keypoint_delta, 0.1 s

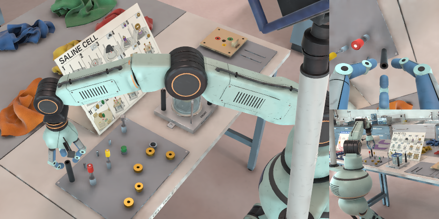R -296 992 799, 0 100 0, -100 0 1, 32, tips 0 -24 146, 21 12 147, -21 12 147. Base. Camera 1100, 0 70 71, 100 1 0

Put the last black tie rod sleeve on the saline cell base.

R500516500504499499495499499t500499500i501500500m500500500 B500500500
